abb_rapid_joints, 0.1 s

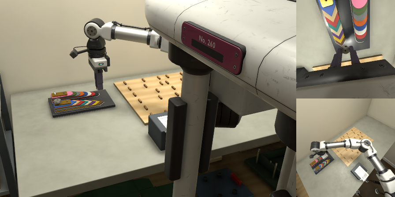R joints 26 94 -85 82 93 -96 -32, 805 151 82, -1 0 -100, 100 -2 -1, 24. Torso joints 612. Base. Camera -343 438 620, 82 -35 -45, -39 -92 1
MoveAbsJ [25.9,93.7,-84.8,81.7,93.3,-96.2,-32.4], vmax, fine, tool0;
g_MoveTo 24.4;
Set_torso [611.8];
Set_base [0.0,0.0,0.0];

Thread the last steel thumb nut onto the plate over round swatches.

MoveAbsJ [16.6,93.4,-84.9,71.7,91.8,-96.1,-33.3], vmax, fine, tool0;
g_MoveTo 15.8;
Set_torso [613.4];
